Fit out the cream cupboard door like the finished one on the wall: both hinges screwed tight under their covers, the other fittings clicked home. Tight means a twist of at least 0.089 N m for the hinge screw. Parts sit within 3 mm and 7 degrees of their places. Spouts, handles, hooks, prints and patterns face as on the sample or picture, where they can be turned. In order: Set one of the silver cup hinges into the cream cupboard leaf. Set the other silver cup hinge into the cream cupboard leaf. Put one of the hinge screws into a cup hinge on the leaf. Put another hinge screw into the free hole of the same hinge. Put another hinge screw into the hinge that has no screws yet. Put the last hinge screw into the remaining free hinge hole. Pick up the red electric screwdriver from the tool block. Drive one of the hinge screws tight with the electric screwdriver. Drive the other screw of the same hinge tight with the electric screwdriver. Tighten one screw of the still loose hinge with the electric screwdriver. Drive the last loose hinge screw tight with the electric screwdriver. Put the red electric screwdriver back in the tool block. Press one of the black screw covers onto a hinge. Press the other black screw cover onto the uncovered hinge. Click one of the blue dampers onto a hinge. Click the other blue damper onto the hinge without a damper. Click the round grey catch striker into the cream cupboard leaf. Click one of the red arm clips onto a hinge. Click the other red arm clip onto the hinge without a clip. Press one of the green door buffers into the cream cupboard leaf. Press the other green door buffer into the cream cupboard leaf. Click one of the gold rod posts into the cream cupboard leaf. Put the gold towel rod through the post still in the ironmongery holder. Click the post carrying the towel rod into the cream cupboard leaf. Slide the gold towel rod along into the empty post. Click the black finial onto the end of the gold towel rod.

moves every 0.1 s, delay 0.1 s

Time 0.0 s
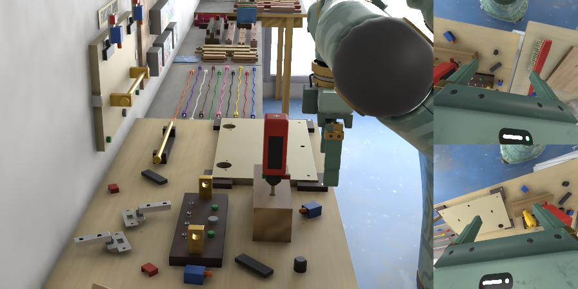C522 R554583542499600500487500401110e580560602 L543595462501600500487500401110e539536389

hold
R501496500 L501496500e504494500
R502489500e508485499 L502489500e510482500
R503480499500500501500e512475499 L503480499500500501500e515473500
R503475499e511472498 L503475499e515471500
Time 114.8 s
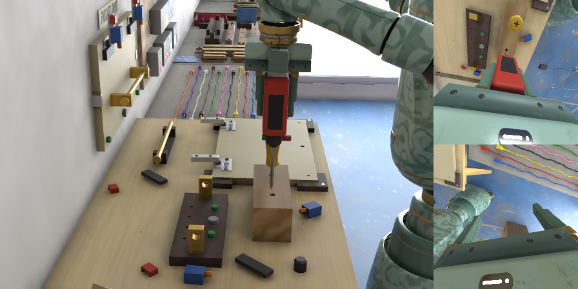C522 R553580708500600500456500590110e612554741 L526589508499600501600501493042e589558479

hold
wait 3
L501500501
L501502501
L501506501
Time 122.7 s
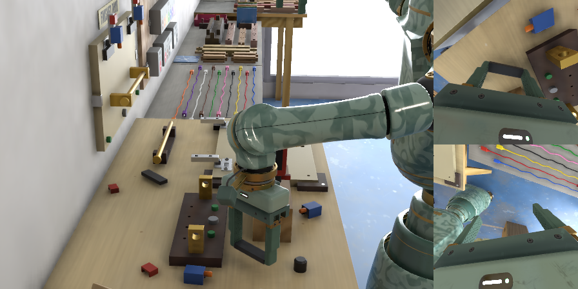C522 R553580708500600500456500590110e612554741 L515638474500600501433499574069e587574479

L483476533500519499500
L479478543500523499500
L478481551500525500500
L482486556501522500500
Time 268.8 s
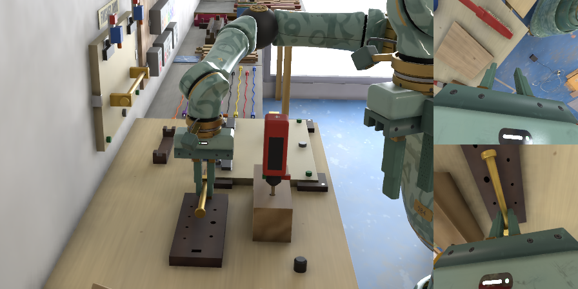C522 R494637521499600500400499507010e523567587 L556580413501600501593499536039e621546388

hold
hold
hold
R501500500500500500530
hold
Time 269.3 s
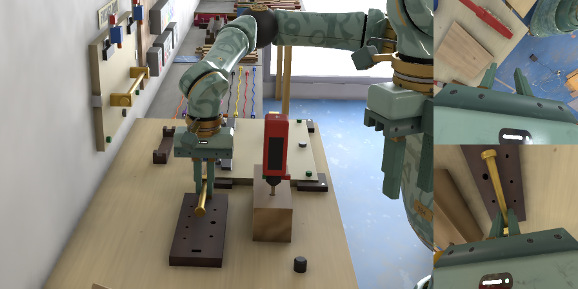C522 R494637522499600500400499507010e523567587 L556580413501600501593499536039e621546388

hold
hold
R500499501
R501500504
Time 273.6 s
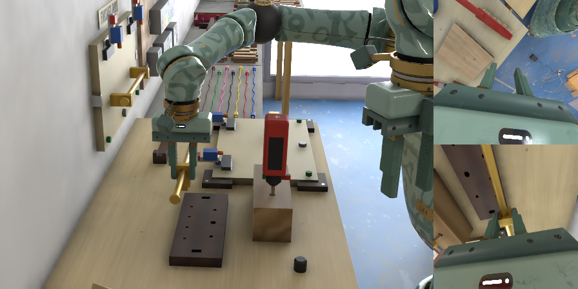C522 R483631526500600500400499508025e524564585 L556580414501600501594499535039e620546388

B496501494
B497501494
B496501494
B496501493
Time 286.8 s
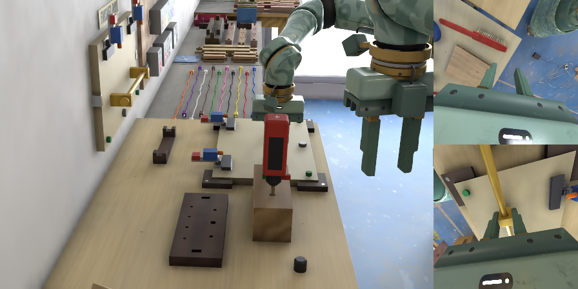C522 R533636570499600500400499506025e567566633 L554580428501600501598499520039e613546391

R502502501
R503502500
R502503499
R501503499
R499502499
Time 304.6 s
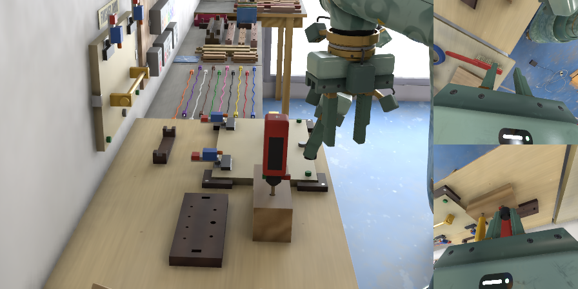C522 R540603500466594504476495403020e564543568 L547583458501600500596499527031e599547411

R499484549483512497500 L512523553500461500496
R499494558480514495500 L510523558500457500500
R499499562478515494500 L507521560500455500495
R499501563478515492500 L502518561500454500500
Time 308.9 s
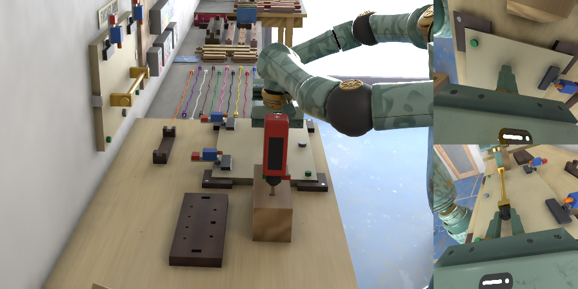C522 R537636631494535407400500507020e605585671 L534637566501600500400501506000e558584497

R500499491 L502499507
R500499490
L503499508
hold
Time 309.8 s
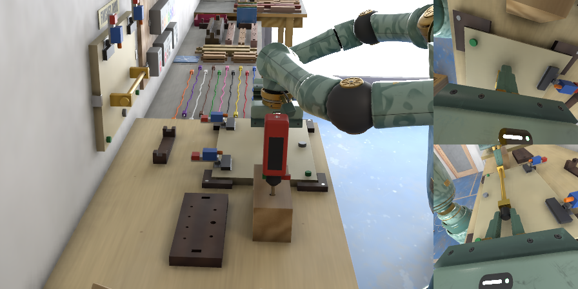C522 R537636631493537407400500508020e606585672 L534637566501600499400501505000e558583499

R499499484
L504499513
R499500484
hold
hold
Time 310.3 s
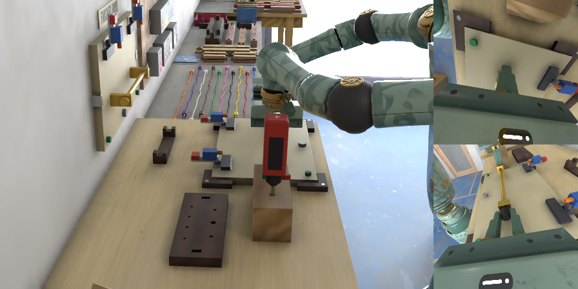C522 R537636631493537408400500508020e606584672 L534637566501600498400502505000e559583499

hold
R499499483 L504499514
R499499482
L504499515
R498500482 L504499516
hold
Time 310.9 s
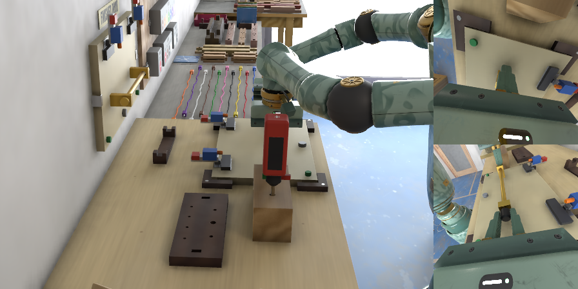C522 R537636631493538408400500508020e607584672 L534637566502600498400502505000e559583499

hold
hold
R499499485 L504500514
R499499487 L504500512
R500500491 L504499508
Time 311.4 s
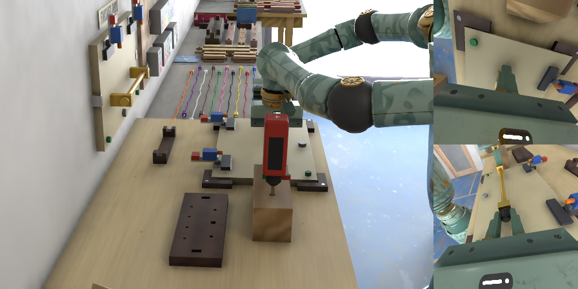C522 R537636630493538408400500508020e606584672 L534637566501600498400502505000e559583499

R500500495 L503499505
R501499497 L503499502
R501499499499499500516 L503499501
hold
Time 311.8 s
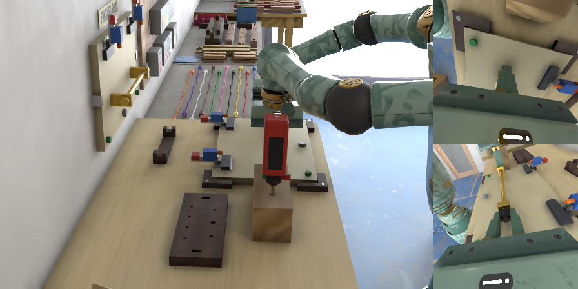C522 R537636630494536407400500507020e606585672 L534637566501600499400501506000e558583498

L501500501
hold
R501500501
hold
hold
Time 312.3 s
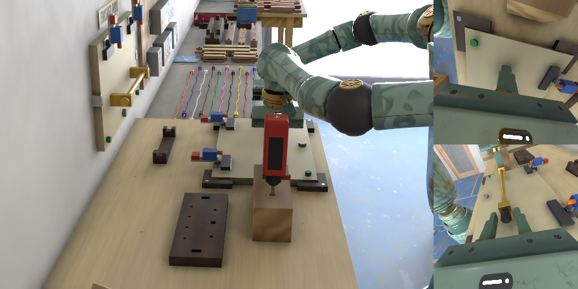C522 R537636630494535407400500506036e606585671 L534637566501600500400501506000e558583497

hold
R501499504
R501499508
R501500514
R502501518
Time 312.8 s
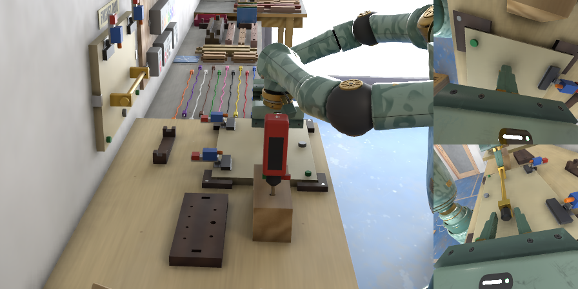C522 R537636632494535407400501506036e605585671 L534637566501600500400501506000e558583497

R502502514
R501504507
hold
hold
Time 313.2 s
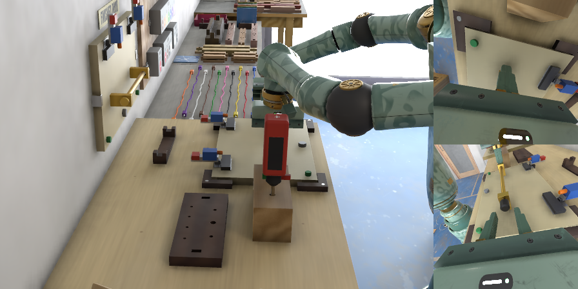C522 R538637637494535407400501506036e604586671 L534637566501600500400501506000e558583497

hold
R501500500500500500464
hold
hold
R500499500
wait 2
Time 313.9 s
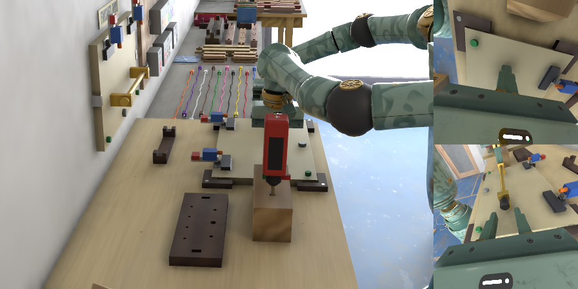C522 R538637638494535407400501506036e604586670 L534637566501600500400501506000e558583497

hold
hold
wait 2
R501500499
R500500497
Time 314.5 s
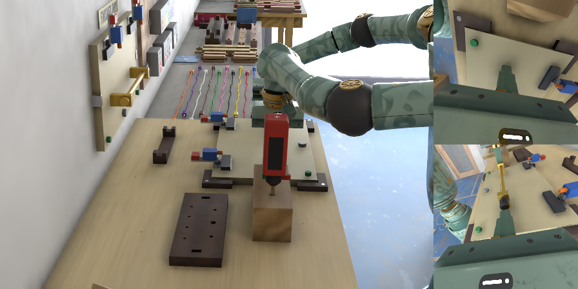C522 R538637638494535407400501506000e604586670 L534637566501600500400501506000e558583497

R500499495 L501499501
R500499493 L501499502
R500499493 L501499504
R500499492 L501499506
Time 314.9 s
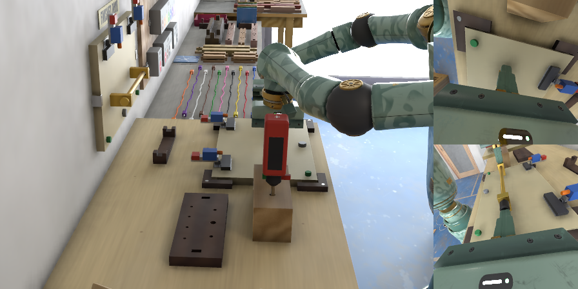C522 R538637636494536407400501506000e604586671 L534637566501600500400501506000e558583498

R499500489 L502499508
R499500486 L502499510
R499500485 L503499511
R499500484 L504499512
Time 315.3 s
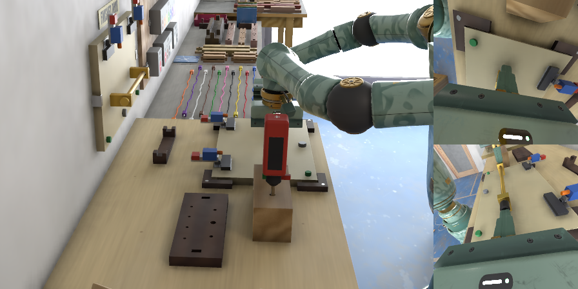C522 R538637635493536407400500507000e605586671 L534637566501600499400501505000e558583499

R498501484
hold
R499502484
R499502484
hold
R498502483 L504499513
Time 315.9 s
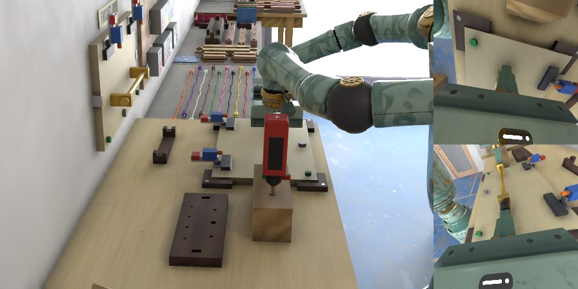C522 R538637635493536407400500508000e606586671 L534637566501600498400501505000e559583499

R498502482
R498502481 L504499514
R499501480 L504499515
hold
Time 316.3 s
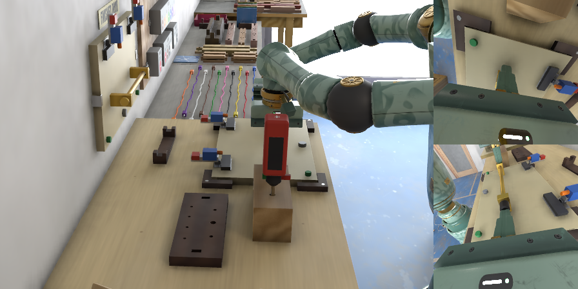C522 R538637635493537407400500508000e606586671 L534637566501600498400502505000e559583499

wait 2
R498502482 L504500513
R498502485 L504500511
R498502488 L503499508
R499501493 L503499504
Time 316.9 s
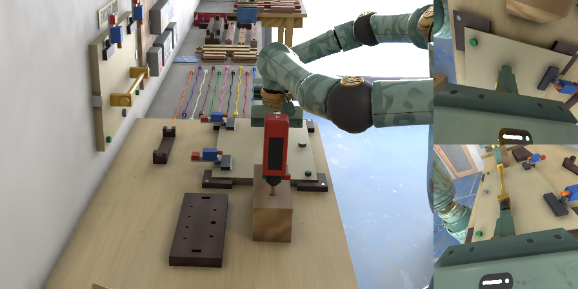C522 R538637635493536407400500508000e606586671 L534637566501600498400501505000e559583499

R500501497 L503499502
R500500501 L502499501
R501500503 L501500500
R501500505
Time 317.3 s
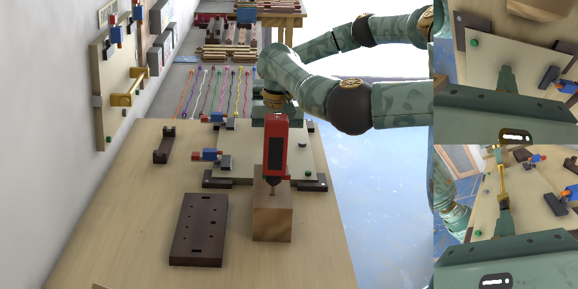C522 R537637635494535407400501506000e604587671 L534637566501600500400501506000e558583498

hold
hold
hold
R501499502 L501498499
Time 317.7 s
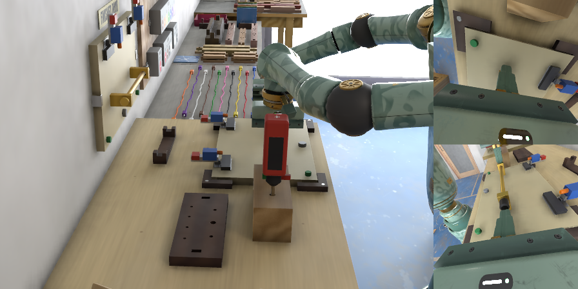C522 R538637637494535407400501506000e604587671 L534637566501600500400501506000e558583497

R501497506 L500496498500500500510
R501494515 L500491496500500500507
R502489522502500500500 L500484495500500500510
R503480524509500500500 L500471495
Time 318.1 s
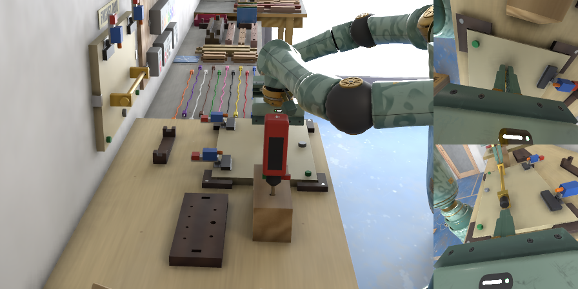C522 R538636641494536407400501506000e604586670 L534634565501600500400501507004e558582496

R503471523515500499500 L501459497500500500539
R503464519519500498500 L501453499
R502463515521500498500 L501454500500500500507
R501473510516500499500 L501467500
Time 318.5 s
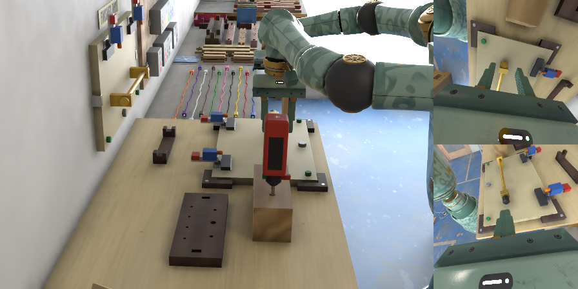C522 R539622651495557418400501507000e608578673 L534617564501600500400501507050e557572495

R500485505509500500500 L500483499
R500494502 L500494500
R500498500 L500498500
R501499499500500500500
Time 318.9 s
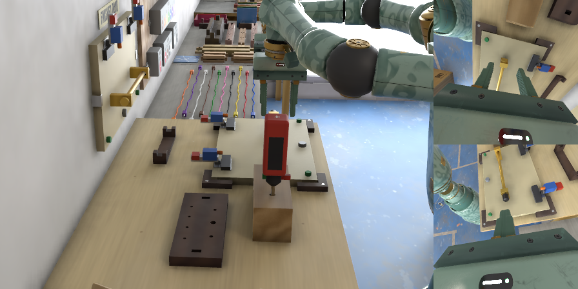C522 R538616653495566425400500507000e611574674 L534610564501600500400501507050e557566495

hold
L500499500
R500500500
hold
hold
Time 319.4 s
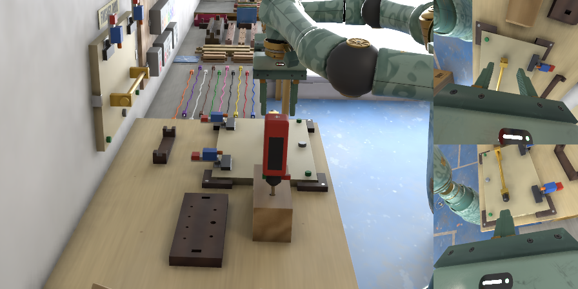C522 R538616653495566425400500507000e611574674 L534610564501600500400501507050e557565496

hold
hold
hold
hold
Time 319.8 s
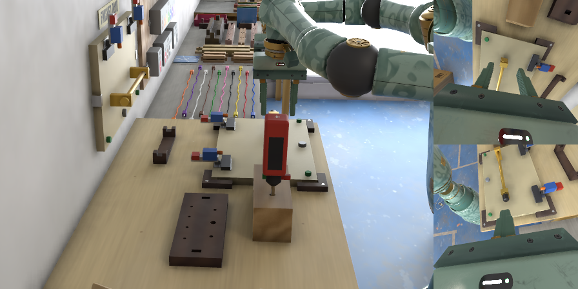C522 R538616653495566425400500507000e611574674 L534610564501600500400501507050e557565496

hold
hold
hold
hold
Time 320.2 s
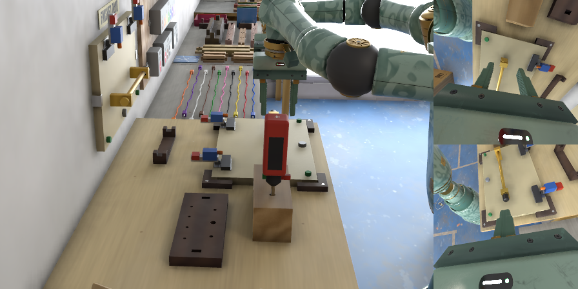C522 R538616653495566425400500507000e611574674 L534610564501600500400501507050e557565496

done
